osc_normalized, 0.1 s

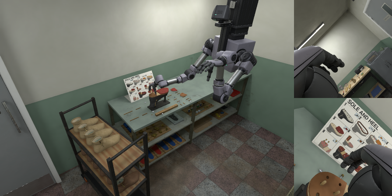R 576 -411 220, -4 -2 -100, 29 -96 1, 87, tips 15 -4 125, 25 98 125, 5 97 125, -11 40 66, -27 38 59. L 514 339 734, 63 20 -75, -77 -1 -64, 96, tips 15 12 123, 26 -105 124, 5 -106 125, -16 -106 122, -40 -102 103. Base. Camera 1170 1197 1232, -26 -80 -54, -94 33 -3

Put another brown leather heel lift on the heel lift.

[0.000, 0.000, 0.017, 0.000, 0.000, 0.000, -0.82, 0.000, 0.000, 0.000, 0.000, 0.000, 0.000, 0.000, 0.000, 0.000, 0.000, 0.000, 0.000, 0.000, 0.000, 0.000, 0.000, 0.000, 0.000, 0.000, 0.000, 0.000, -1.00, 0.000, 0.000, 0.000, 0.000, 0.000, 0.000, 0.000, 0.000, 0.000, 0.000, 0.000, 0.000, 0.000, 0.000, 0.000, 0.000, 0.000, 0.000]
